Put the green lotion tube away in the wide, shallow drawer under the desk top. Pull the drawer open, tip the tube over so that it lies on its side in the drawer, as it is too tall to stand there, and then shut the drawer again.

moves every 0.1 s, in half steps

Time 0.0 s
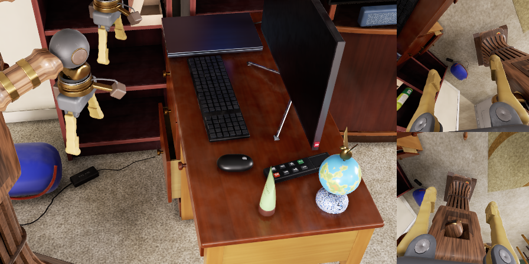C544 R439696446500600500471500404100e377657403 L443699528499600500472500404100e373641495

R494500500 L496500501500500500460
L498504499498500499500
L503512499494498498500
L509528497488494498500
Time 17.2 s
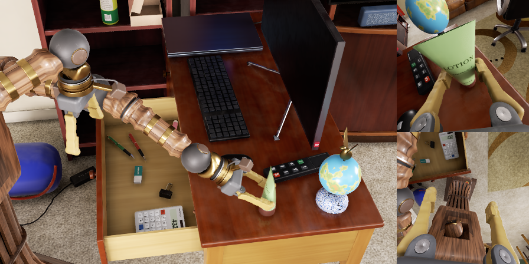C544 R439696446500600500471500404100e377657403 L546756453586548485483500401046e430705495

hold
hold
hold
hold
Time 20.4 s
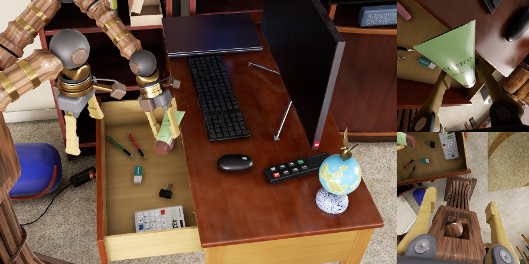C544 R439696446500600500471500404100e377657403 L477761513528589464584459464046e404674571

L449560542474476529500e504570545
L464568528474476529500e521574528
L475576519474474529500e530580518
L484582512474476527500e538582506
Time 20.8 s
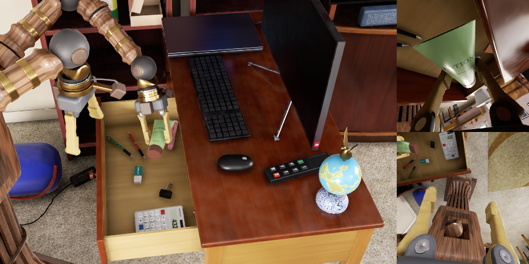C544 R439696446500600500471500404100e377657403 L471774517518586453594471483046e403686580

L490584505475478526500e540582498
L493582502478480522500e543582491
L494578500482482517500e539582489
L494566500487488513500
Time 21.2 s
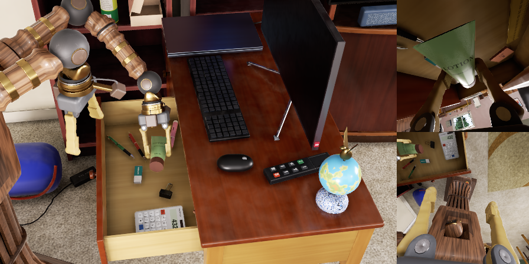C544 R439696446500600500471500404100e377657403 L471789517513582444598483497046e407699582

L495554503491492508500
L497536501e526542483
L496522501
L496508501
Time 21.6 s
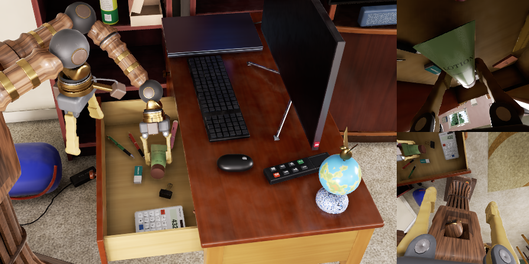C544 R439696446500600500471500404100e377657403 L471796517512580442599485500046e408707582

hold
hold
hold
hold
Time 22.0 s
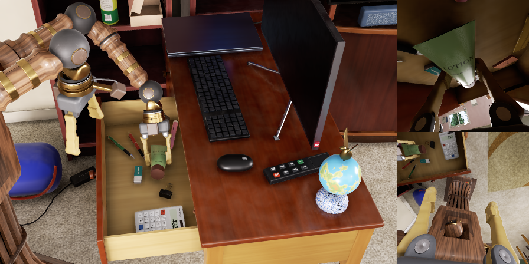C544 R439696446500600500471500404100e377657403 L471796517512580442599485500046e408707582

hold
L495494503
hold
hold
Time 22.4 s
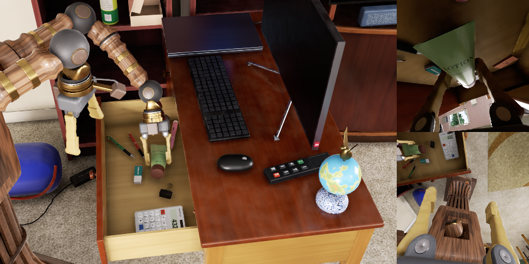C544 R439696446500600500471500404100e377657403 L471796517512580442599485500046e408707583

hold
hold
L497500503
L497506503
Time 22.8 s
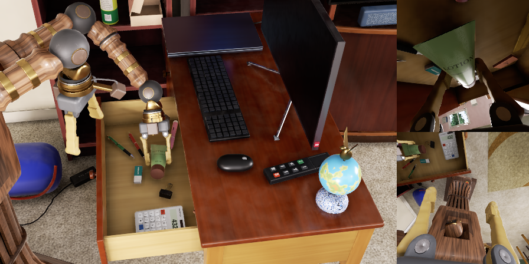C544 R439696446500600500471500404100e377657403 L471796517512580442599485500046e408707583

L497510501
L496510501
L495510503
L495510503
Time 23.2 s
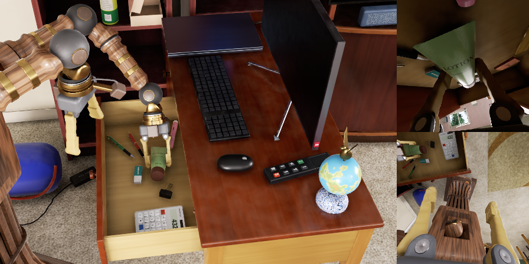C544 R439696446500600500471500404100e377657403 L471799517512580442599485499046e409708582

L497510503
L497510501
L497510501
L496510501
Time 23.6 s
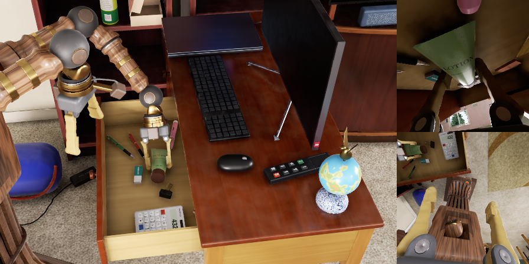C544 R439696446500600500471500404100e377657403 L471801517512580442599485500046e409710581

L495512503e520524483
L496496501e518506483
hold
hold
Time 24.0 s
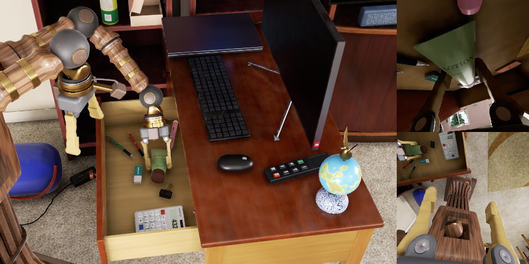C544 R439696446500600500471500404100e377657403 L471801517512581442599485500046e409710581

hold
hold
hold
L496496501500500500514
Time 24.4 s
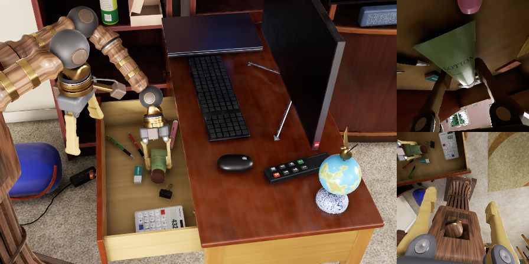C544 R439696446500600500471500404100e377657403 L471801517512581442599485500046e409710581

L495496503
hold
L495498503
hold
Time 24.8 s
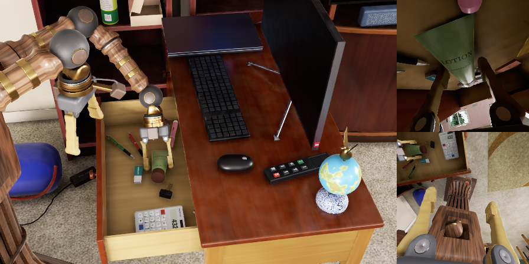C544 R439696446500600500471500404100e377657403 L471801517512580442599485500059e409710582

L497492503
L495482503
L493464502503502497500
L491444501508504496500
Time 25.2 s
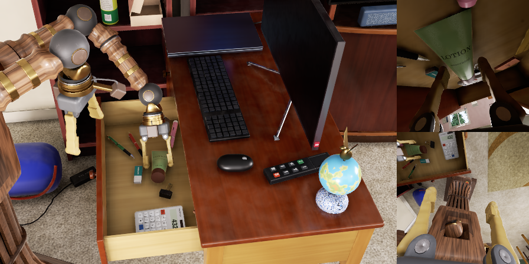C544 R439696446500600500471500404100e377657403 L470797517512581442599484499060e408709582

L487420502514508496500
L483402501519512493500e500436487
L475390498524516491500e497424484
L467388492526518490460e497416478
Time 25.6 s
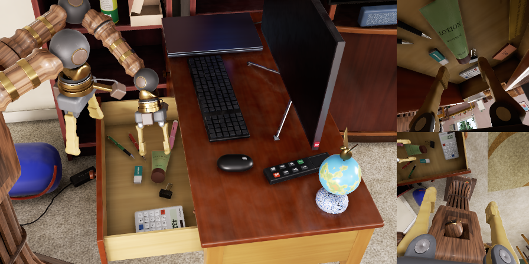C544 R439696446500600500471499404100e377657403 L468781517512586450598481490060e404699584

L454400479528518490460
L440420466528518492460
L424448448528518492460
L415468433526516491473
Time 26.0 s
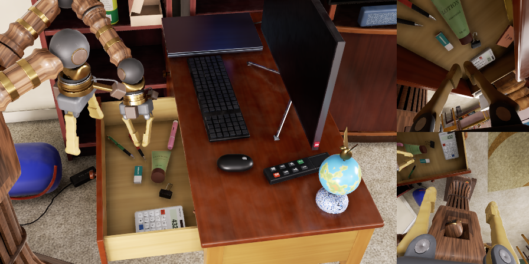C544 R439696446500600500471499404100e377657403 L458769510512592463595478476000e401684581

L406486421523514493500
L400494413521514492500
L397500410519514493500e539406353
L395502409520516492500e533410332
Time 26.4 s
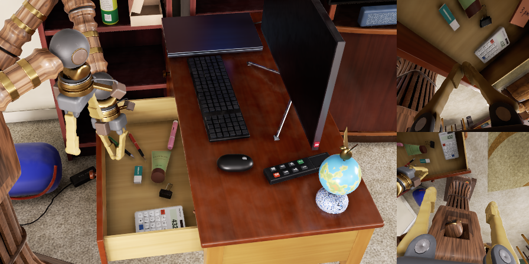C544 R439696446500600499471499404100e377657403 L442768495514596475591477466000e404666563

L395504409519514493500e525424317
L397508410521516494500e516444314
L406522419521516492500e514470313
L420538430524516491500e517498323
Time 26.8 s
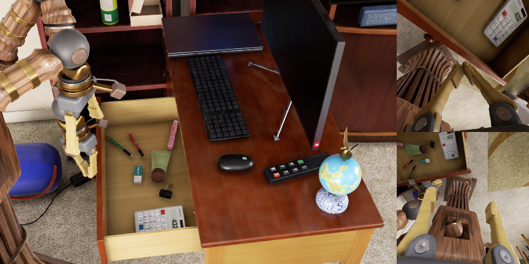C544 R439696446500600500471499404100e377657403 L425770480517598487586479454000e403651531

L441558448524518491500e529526337
L463572465526518491500
L488580484524518491500
L506576496521516492500
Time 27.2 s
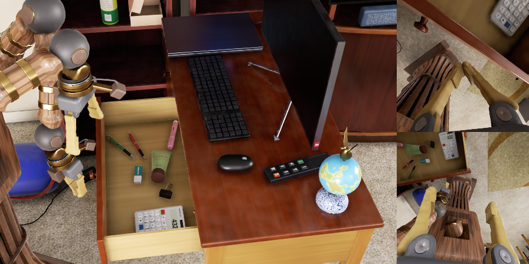C544 R439696446500600500471500404100e377657403 L420782474522598500580482442000e407656505

L520560504515512492500
L525540506510508495500
L527520509
L527508509
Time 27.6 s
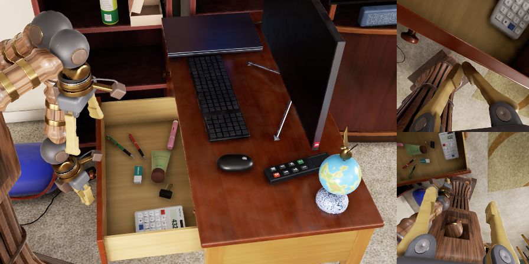C544 R439696446500600500471500404100e377657403 L425788475524597505576484437000e411663497

L527502509
L530502510
L541500509501498496500
L563500512501498490500
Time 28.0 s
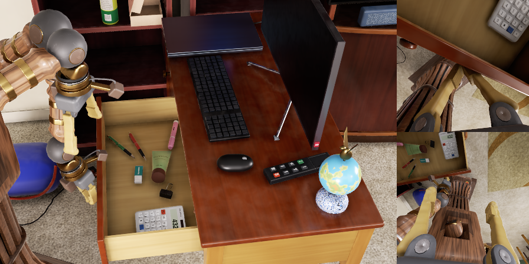C544 R438696446500600500471500404100e377657403 L428789476523597504576485437000e412663498

L591500517504496482500
L603500518503496478500
L615498520503494472500
L624496521504494468500
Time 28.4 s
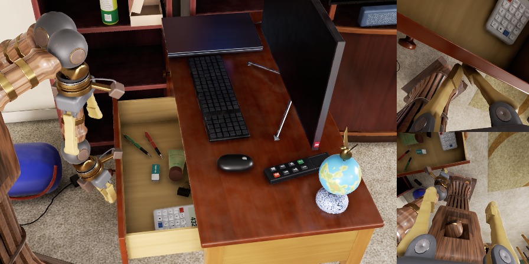C544 R438696446500600500471500404100e377657403 L442789478533594506575478438000e414665499

L629494523503492463500
L629492523504492461500
L631490523504492461500
L631488523504492461500
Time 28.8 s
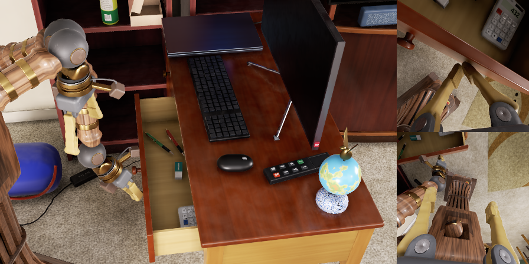C544 R438696446500600500471500404100e377657403 L461790480549587509572466439000e418670500

L631486523504492461500
L629484525504492461500
L623482523503494465500
L613480522502494469500
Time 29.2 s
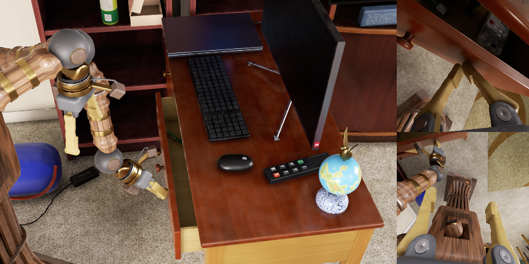C544 R438696446500600500471500404100e377657403 L478790483563577512567455441000e422676500

L598480521502496473500
L582478518502496480500
L564478516
L550478514502496488500
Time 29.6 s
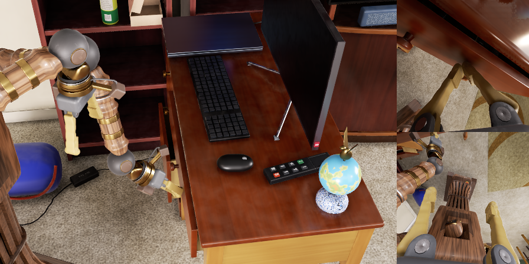C544 R439696446500600500471500404100e377657403 L488790484568572513564451441000e425680500

hold
hold
L526480510
hold
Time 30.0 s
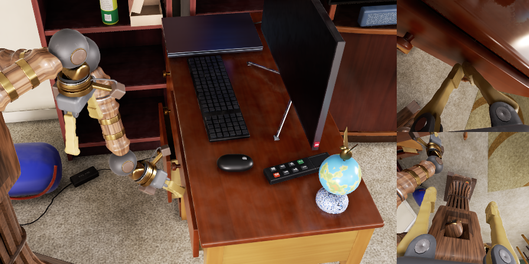C544 R438696446500600500471500404100e377657403 L489790484568572513564450441000e425681500

hold
hold
L528480511
L532480510
